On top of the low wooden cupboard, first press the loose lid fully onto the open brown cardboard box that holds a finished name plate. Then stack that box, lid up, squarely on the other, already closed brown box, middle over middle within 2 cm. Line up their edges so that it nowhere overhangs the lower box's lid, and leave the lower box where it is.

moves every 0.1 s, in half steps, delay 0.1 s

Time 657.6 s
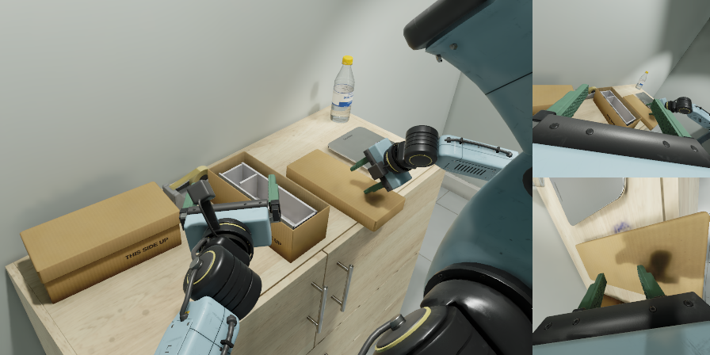C538 R566676481456575550549567444055e665642440 L491610394501510599599486501110e473619268

R531496463527498524500
R532498462526498526500
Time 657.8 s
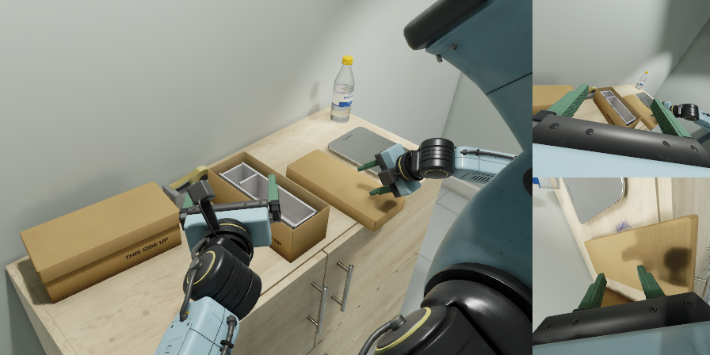C538 R569675477449565557543576452055e672641434 L491610394501510599599486501110e473619268

R533498460527498527500e560512415
R532498462527498527500e551524397
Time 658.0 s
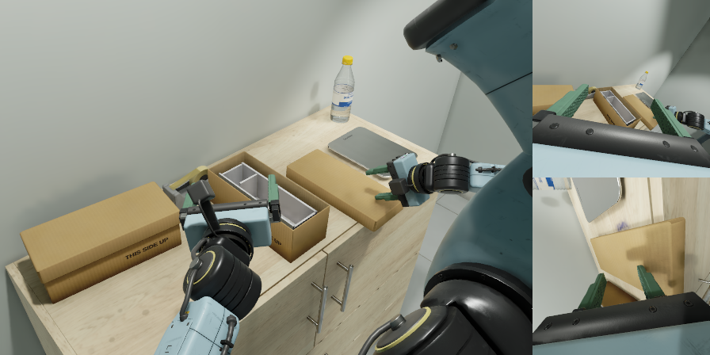C538 R572675473443554562536584460055e679642426 L491610394501510599599486501110e473619268

R535496461529498525500
R535496461529498525500
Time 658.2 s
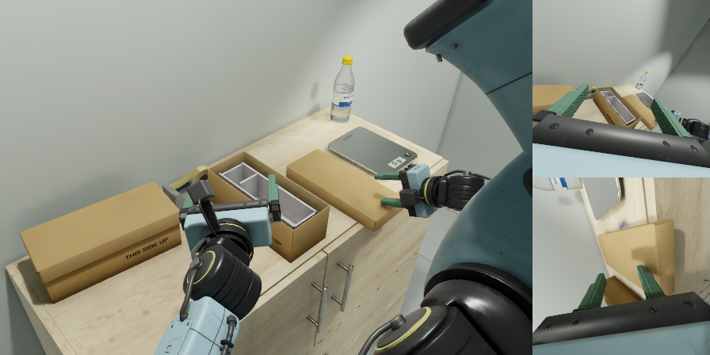C538 R576674469438542566528591469055e683645413 L491610394501510599599486501110e473619268

R534498463527498524500
R527510473522500521500
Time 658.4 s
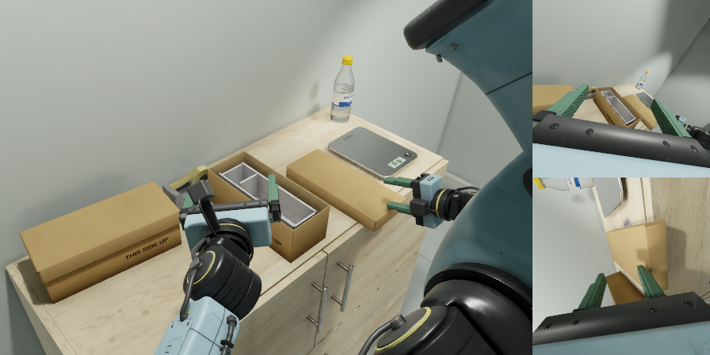C538 R579674466435532569522595476055e685646406 L491610394501510599599486501110e473619268

R516518484518500516500e459546365
R509522491517498514500
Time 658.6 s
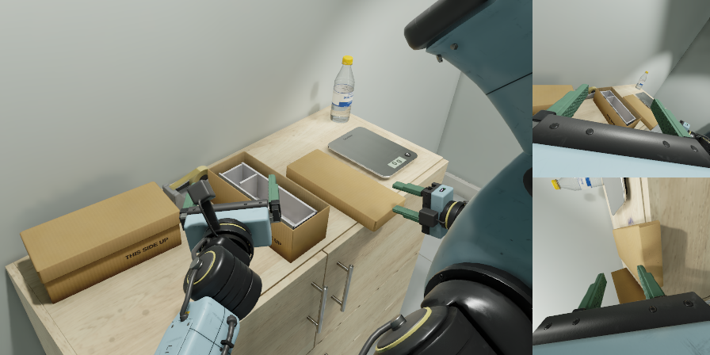C538 R583675462433519571513598486055e681653383 L491610394501510599599486501110e473619268

R505528493515498513500
R502540494515498513500e350552369
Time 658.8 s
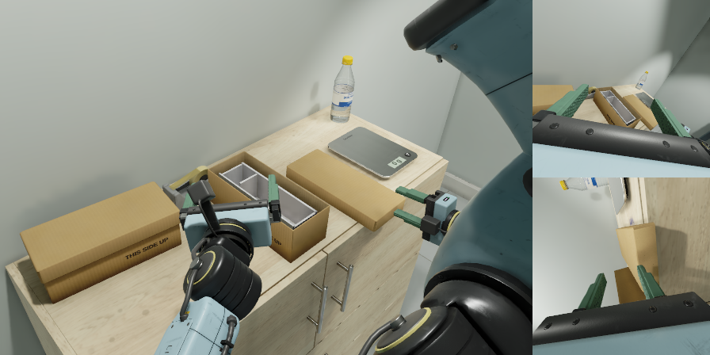C538 R584678461431512572509599492055e670659368 L491610394501510599599486501110e473619268

R499540494512498514500e363538413
R497522498507500510500e426516462
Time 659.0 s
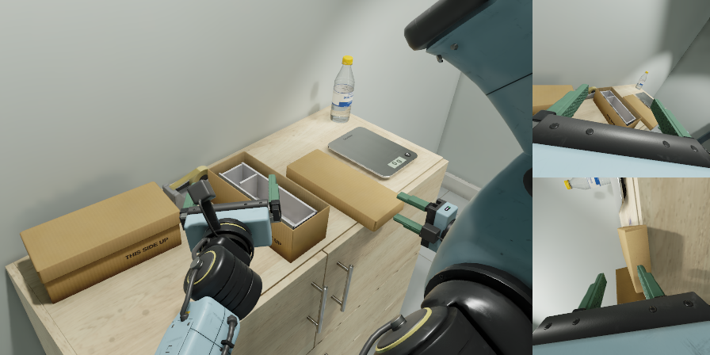C538 R585683461431505572504600497055e655663358 L491610394501510599599486501110e473619268

Re480504493
R500500500500500500500
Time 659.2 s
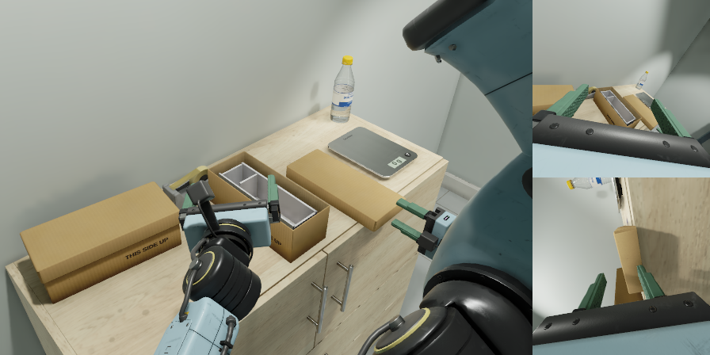C538 R585685460430502572502600499055e652664357 L491610394501510599599486501110e473619268

hold
R498498503
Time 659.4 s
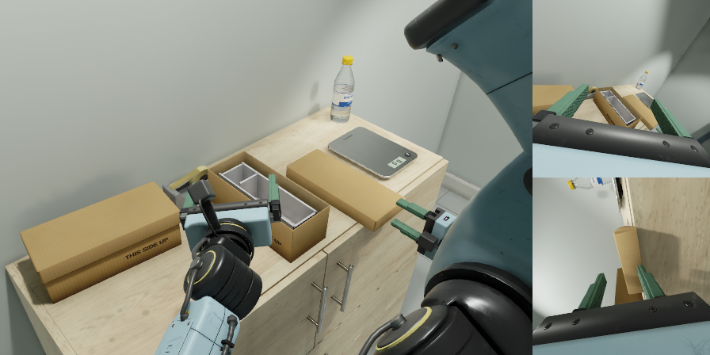C538 R585685460431502572502600499055e652664357 L491610394501510599599486501110e473619268

R495494511
R491492516
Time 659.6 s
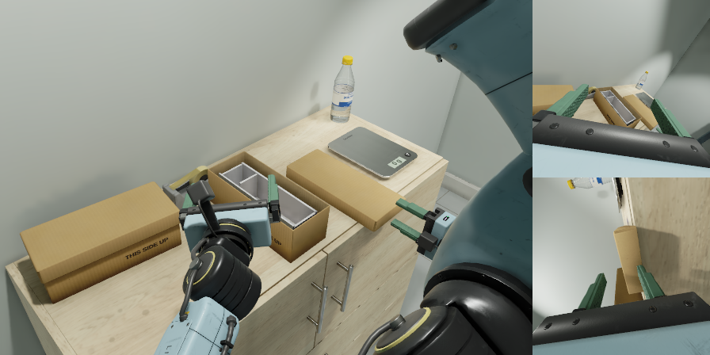C538 R584684461431502572502600499055e653664358 L491610394501510599599486501110e473619268

R487494518500502500500
R487498515
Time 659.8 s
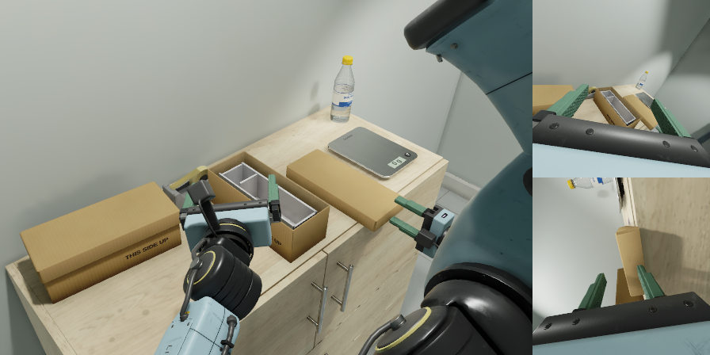C538 R583683463431502572502600499055e653665360 L491610394501510599599486501110e473619268

R491500509
R497504505
